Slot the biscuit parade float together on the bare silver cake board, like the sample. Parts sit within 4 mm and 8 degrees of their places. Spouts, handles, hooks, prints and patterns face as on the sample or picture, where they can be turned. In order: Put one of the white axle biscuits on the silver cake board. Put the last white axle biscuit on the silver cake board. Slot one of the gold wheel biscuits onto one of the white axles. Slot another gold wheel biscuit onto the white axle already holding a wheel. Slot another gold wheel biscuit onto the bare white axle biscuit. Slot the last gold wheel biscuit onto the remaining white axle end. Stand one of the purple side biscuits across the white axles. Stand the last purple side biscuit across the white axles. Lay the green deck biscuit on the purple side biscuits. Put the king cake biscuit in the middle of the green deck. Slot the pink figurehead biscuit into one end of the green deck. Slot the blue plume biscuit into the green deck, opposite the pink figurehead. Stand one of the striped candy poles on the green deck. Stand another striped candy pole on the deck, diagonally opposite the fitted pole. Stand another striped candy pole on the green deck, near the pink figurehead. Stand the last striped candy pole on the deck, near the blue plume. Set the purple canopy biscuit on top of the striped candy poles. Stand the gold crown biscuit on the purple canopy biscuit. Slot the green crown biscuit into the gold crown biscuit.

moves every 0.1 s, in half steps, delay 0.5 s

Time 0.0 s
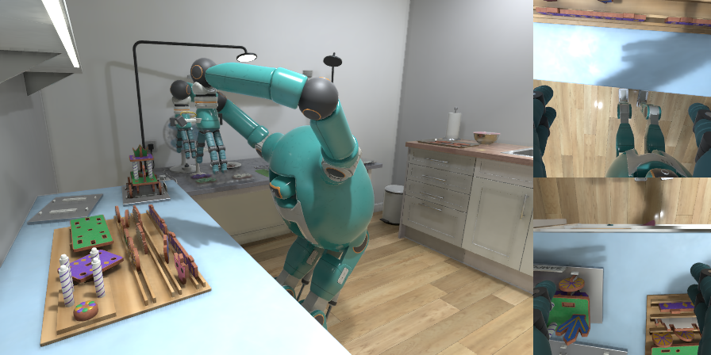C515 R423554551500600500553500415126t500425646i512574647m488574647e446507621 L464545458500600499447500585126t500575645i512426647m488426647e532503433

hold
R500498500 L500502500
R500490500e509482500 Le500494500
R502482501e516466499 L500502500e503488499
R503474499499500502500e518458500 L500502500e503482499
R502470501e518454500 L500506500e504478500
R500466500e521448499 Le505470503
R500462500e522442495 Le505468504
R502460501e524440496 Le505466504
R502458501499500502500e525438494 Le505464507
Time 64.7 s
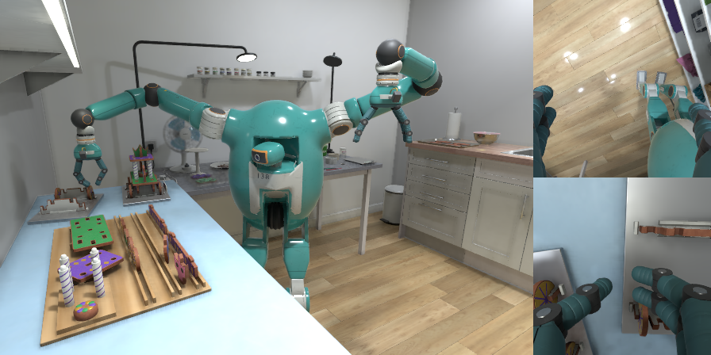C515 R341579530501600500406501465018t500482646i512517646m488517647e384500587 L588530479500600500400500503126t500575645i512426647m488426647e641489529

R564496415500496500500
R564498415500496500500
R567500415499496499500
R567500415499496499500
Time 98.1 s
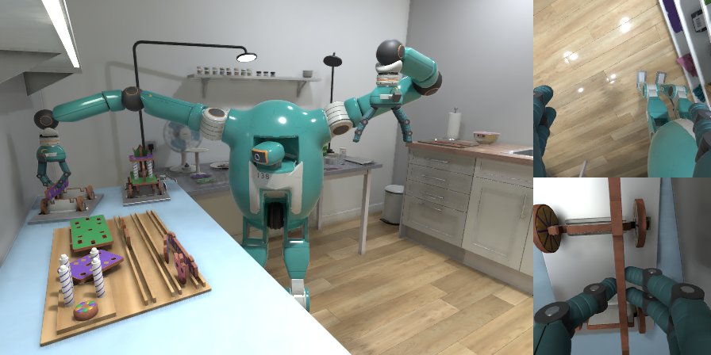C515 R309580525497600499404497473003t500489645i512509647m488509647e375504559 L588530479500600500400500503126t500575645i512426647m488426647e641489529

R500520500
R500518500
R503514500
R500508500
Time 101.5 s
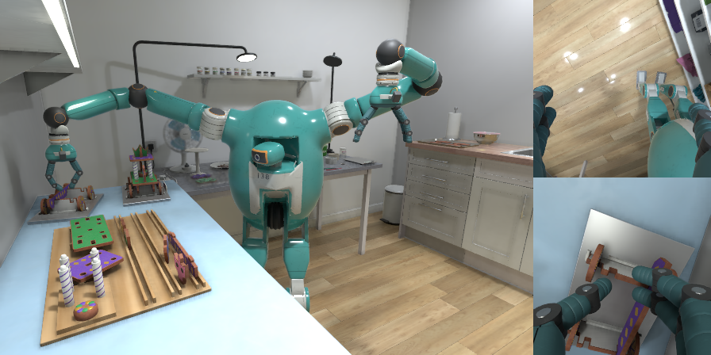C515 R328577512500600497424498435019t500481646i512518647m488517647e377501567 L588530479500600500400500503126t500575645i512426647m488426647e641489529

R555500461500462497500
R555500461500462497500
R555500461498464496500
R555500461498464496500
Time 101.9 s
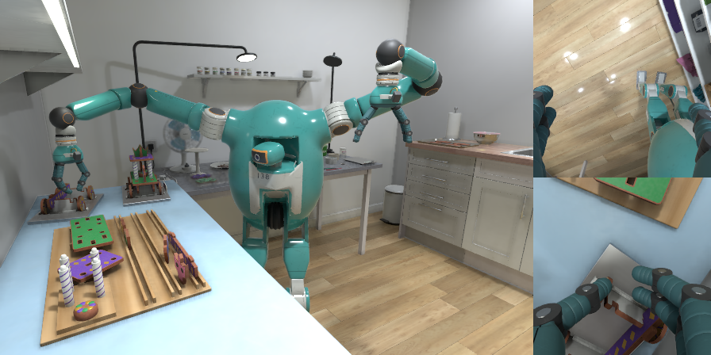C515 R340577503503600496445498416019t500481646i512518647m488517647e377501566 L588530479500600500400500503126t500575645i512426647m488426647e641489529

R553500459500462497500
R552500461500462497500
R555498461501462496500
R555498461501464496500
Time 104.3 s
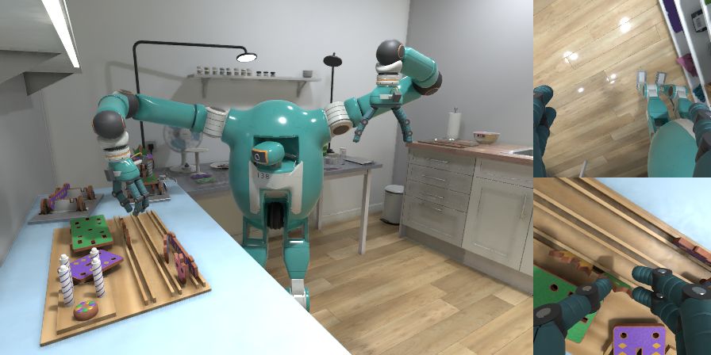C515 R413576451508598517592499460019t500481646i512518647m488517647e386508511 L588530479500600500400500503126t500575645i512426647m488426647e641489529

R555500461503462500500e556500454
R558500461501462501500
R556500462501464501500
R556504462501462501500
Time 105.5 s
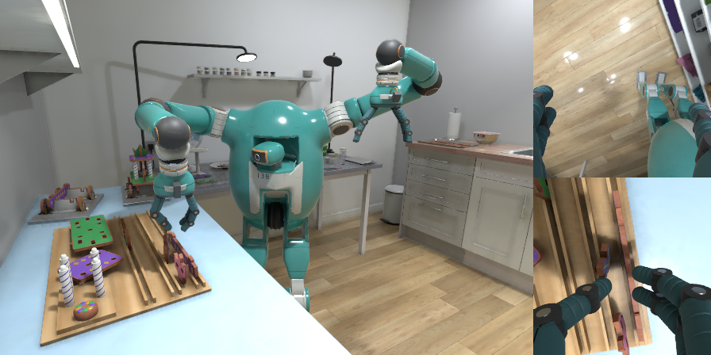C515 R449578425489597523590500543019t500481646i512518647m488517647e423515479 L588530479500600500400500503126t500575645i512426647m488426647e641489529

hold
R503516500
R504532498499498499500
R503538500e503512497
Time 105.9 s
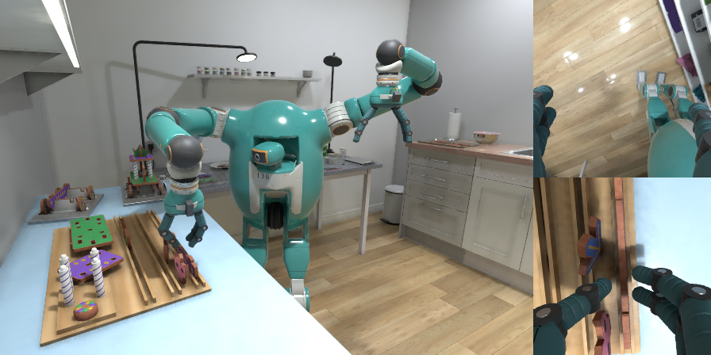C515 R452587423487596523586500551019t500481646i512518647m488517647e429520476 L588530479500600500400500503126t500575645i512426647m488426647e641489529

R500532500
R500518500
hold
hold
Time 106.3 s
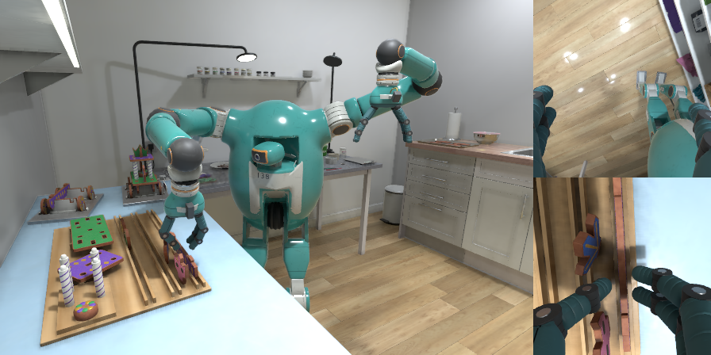C515 R453589423487597522586500551019t500481646i512518647m488517647e429521476 L588530479500600500400500503126t500575645i512426647m488426647e641489529

Rt500505500i500495500m500495500
R500500500t500506500i500494500m500494500
Rm500494500
Rt500506500i500494500m500494500
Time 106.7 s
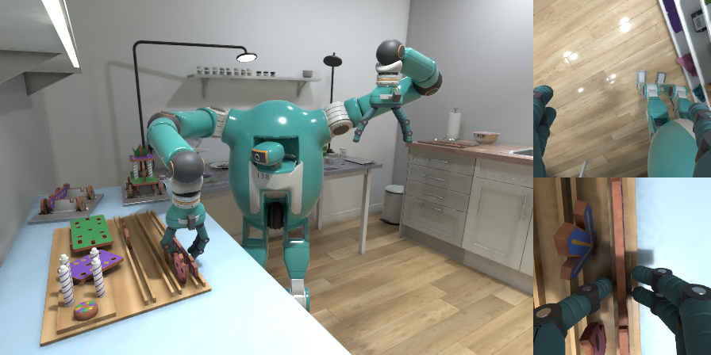C515 R453595423487597522586500552019t500481646i512518647m488517647e429524476 L588530479500600500400500503126t500575645i512426647m488426647e641489529

Rt500506500i500494500m500494500
Rt500506500i500494500m500493500
Rt500503499i500498499m500497499
Rt500506497i500496497m500495497
Rt500509495i500494496m500493496
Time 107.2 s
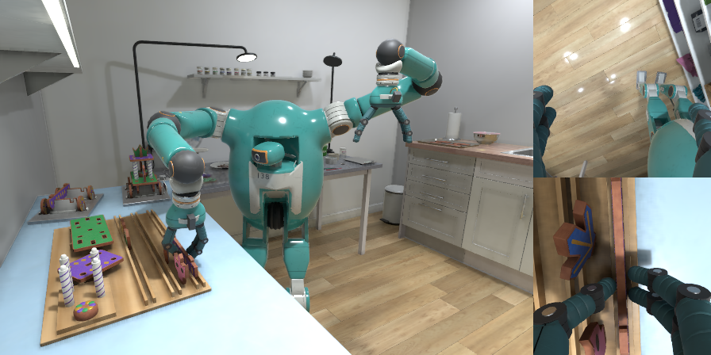C515 R453594423487597522586500552009t500486646i512513647m488512647e429524476 L588530479500600500400500503126t500575645i512426647m488426647e641489529

hold
hold
hold
R500480500
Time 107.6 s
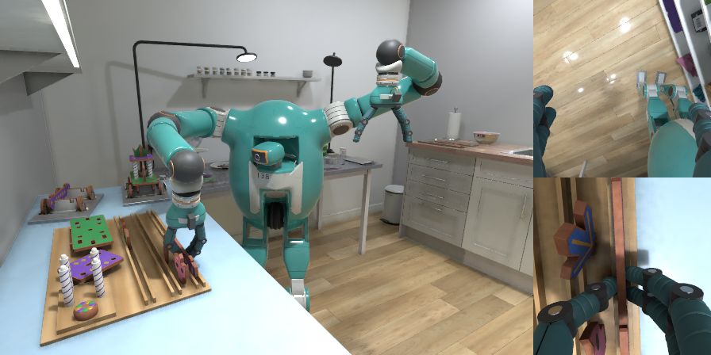C515 R453594423487597522586500552004t500488647i512510648m488510648e429524476 L588530479500600500400500503126t500575645i512426647m488426647e641489529

R500458500
R500440500
R496436504
R480428517500502500500
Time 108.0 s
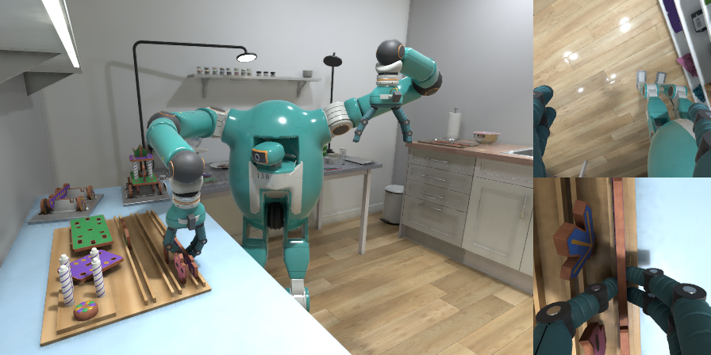C515 R453595423487597522586500552003t500489646i512510647m488510647e429524476 L588530479500600500400500503126t500575645i512426647m488426647e641489529

R460430532501504501500
R440448548501504501500e428458540
R423472560501504499500e412466552
R414486568501506499500
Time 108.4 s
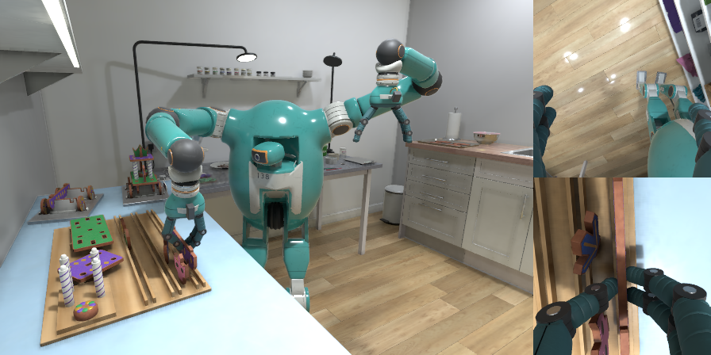C515 R453587423487597522586500552003t500489646i512510647m488510647e428520476 L588530479500600500400500503126t500575645i512426647m488426647e641489529

R413496569
R415500569501504501500
R415502569501506501500
R415504566501506499500
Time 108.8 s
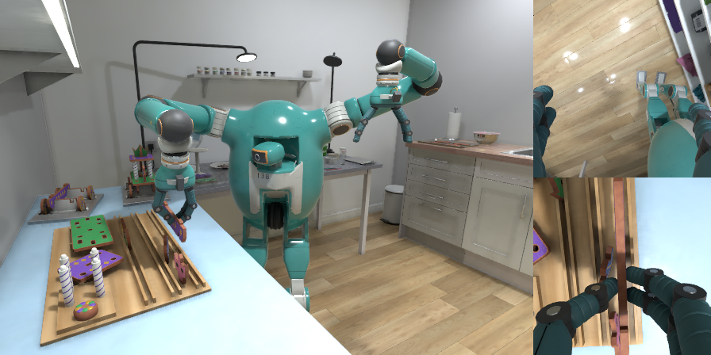C515 R445573429487597522587500550003t500489646i512510647m488510647e418511482 L588530479500600500400500503126t500575645i512426647m488426647e641489529

R414504568501504499500e445488578
R414502568501504501500
R417500568501506501500
R415506569503506500500
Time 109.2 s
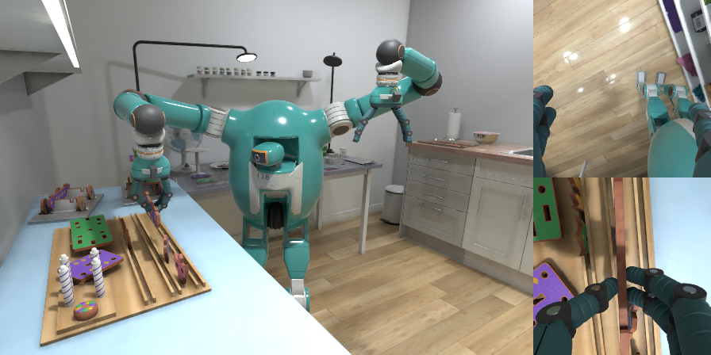C515 R426571444488597522588500547003t500489646i512510647m488510647e398508497 L588530479500600500400500503126t500575645i512426647m488426647e641490529

R414504568501506499500
R414502568500504500500
R415502569501504501500
R415502569501506501500
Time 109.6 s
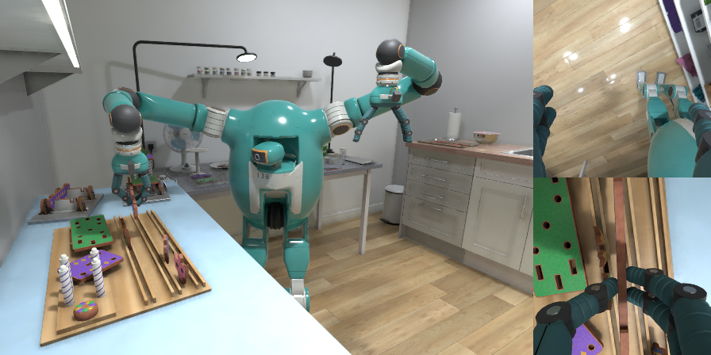C515 R405572461489597523590500543003t500489646i512510647m488510647e383505519 L588530479500600500400500503126t500575645i512426647m488426647e641489529

R414502568
R414502568500504500500
R415502569501506501500
R415502569501506501500
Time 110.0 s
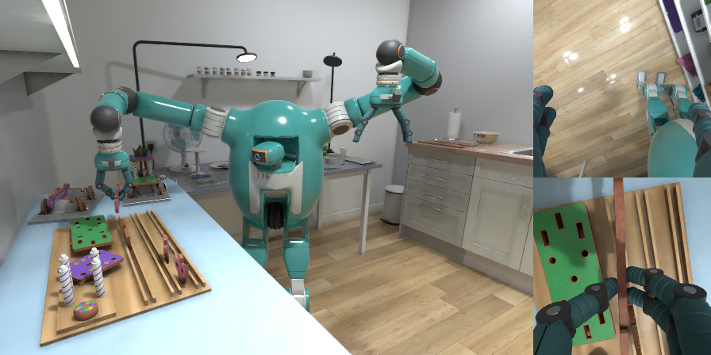C515 R389573475491597524592499540003t500489646i512510647m488510647e378505532 L588530479500600500400500503126t500575645i512426647m488426647e641489529

R414502568500504500500
R414502568500504500500
R415504569501506501500e503502538
R415504569501506501500
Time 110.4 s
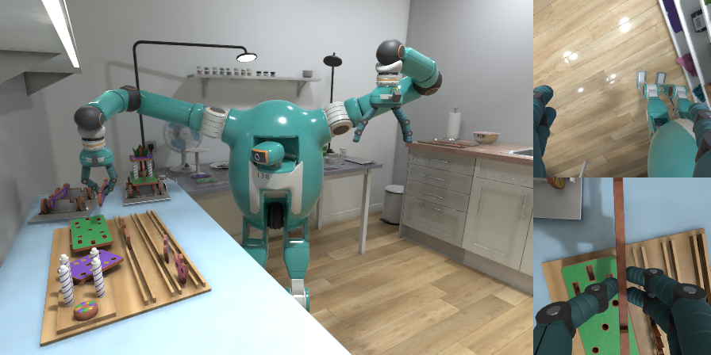C515 R370573490491597524593499536003t500489646i512510647m488510647e375503549 L588530479500600500400500503126t500575645i512426647m488426647e641489529

R417502568500504500500
R418504566501504501500
R426508560501504501500
R451518539
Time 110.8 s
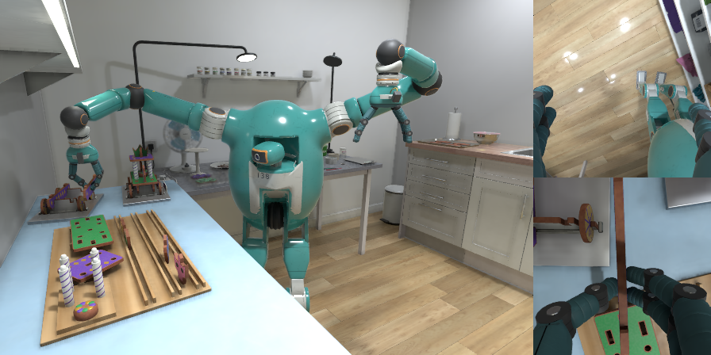C515 R351574505492597525595499533003t500489646i512510647m488510647e376501560 L588530479500600500400500503126t500575645i512426647m488426647e641489529

R473524521
R489516509501502501500
hold
hold
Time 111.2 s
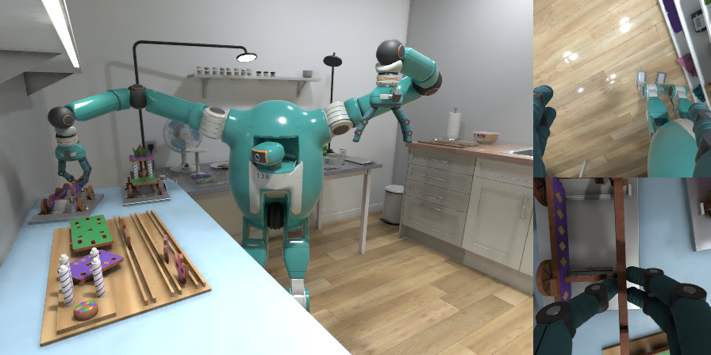C515 R332575520493596526596499529003t500489646i512510647m488510647e377502565 L588530479500600500400500503126t500575645i512426647m488426647e641489529

R501500499
R501502499
R501508499499498499500
R501512499
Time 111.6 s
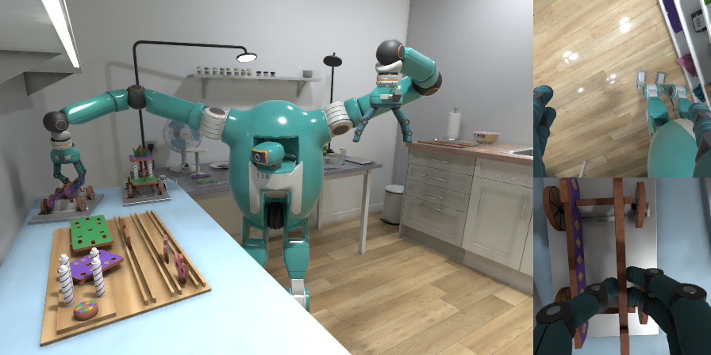C515 R325579526494596526596499527003t500489646i512510647m488510647e377502564 L588530479500600500400500503126t500575645i512426647m488426647e641489529

R501514499499498499500
R501514499
R501514499
R500516500
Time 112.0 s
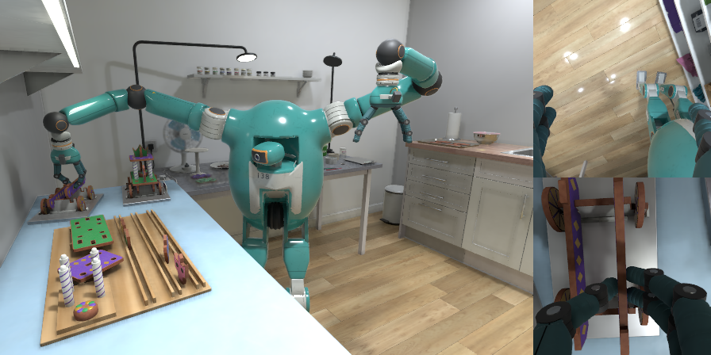C515 R325579526494596526596499527003t500489646i512510647m488510647e376502564 L588530479500600500400500503126t500575645i512426647m488426647e641489529

R500518500
R499520499
R500518500
R500516500
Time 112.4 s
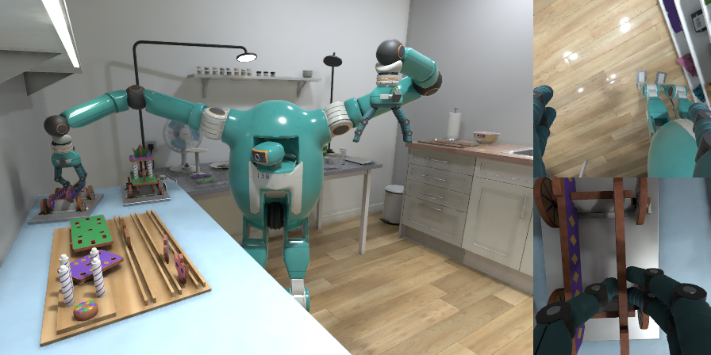C515 R325582526494597525596498528003t500489646i512510647m488510647e376502563 L588530479500600500400500503126t500575645i512426647m488426647e641489529

R500510500
hold
hold
hold
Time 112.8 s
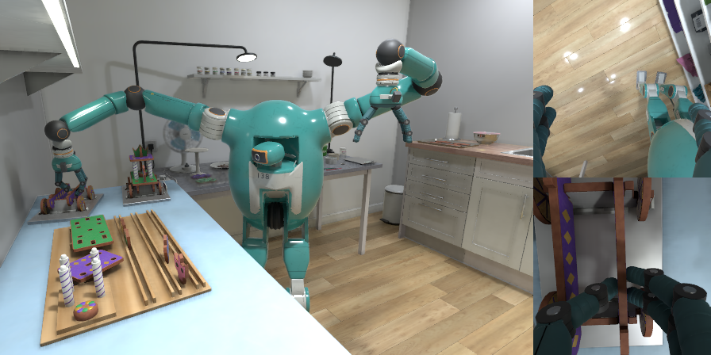C515 R325586526494597525596498528003t500489646i512510647m488510647e376503562 L588530479500600500400500503126t500575645i512426647m488426647e641489529

Rt500504498i500497499m500496498
Rt500500501i500500501m500500501
Rt500499500i500502500m500502500
Rt500497500i500503500m500503500
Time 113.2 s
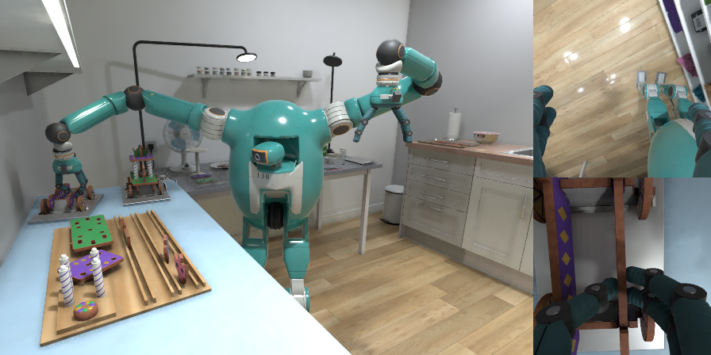C515 R325588526494597525596499528003t500489645i512510646m488509647e376503561 L588530479500600500400500503126t500575645i512426647m488426647e641489529

Rt500496499i500504499m500504499
Rt500493500i500506500m500507500
Rt500495500m500506500
Rm500504500
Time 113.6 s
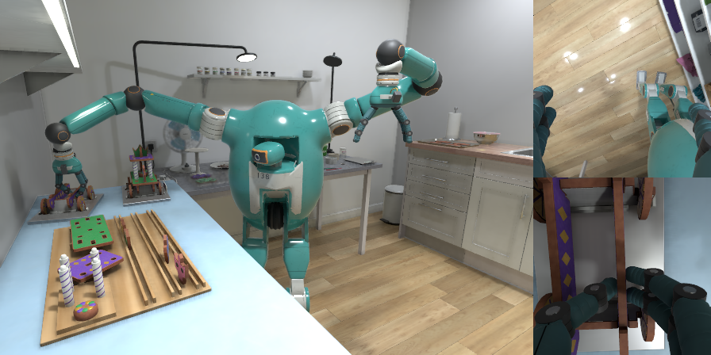C515 R325588526494597525596499528005t500488646i512511647m488510647e376503561 L588530479500600500400500503126t500575645i512426647m488426647e641489529

hold
hold
R500492500
R500480500
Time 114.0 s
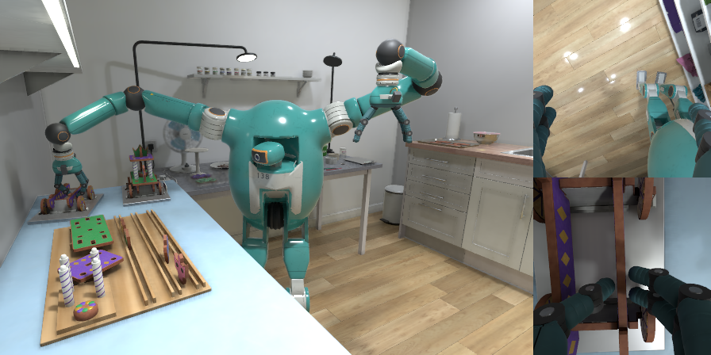C515 R325588526494597525596498528015t500483646i512515646m488515647e376503561 L588530479500600500400500503126t500575645i512426647m488426647e641489529

R500472500
R500472500
R500478500
R500490500
hold
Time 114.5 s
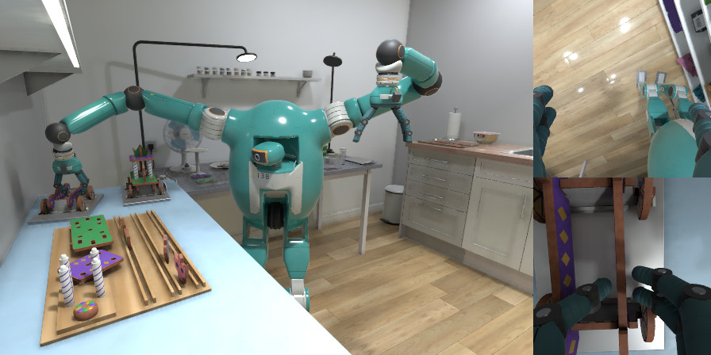C515 R325588526494597525596498528019t500481646i512518647m488518647e376503561 L588530479500600500400500503126t500575645i512426647m488426647e641489529

hold
R503490494500506500500t500496500i500504500m500504500
R508480488500514500500t500488500i500512500m500512500
R515482481499524499500t500480500i500520500m500520500
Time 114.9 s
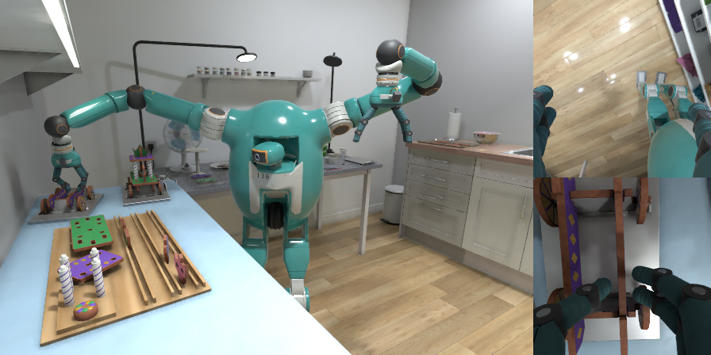C515 R325582526494597525596499528019t500481646i512518647m488518647e376502563 L588530479500600500400500503126t500575645i512426647m488426647e641489529

R517490475499532499500t500475500i500525500m500525500
R519492474500536500500t500473500i500528500m500528500
R520494472500538500500t500473499i500529499m500528499
R521496471497538500500t500481499i500520499m500520499
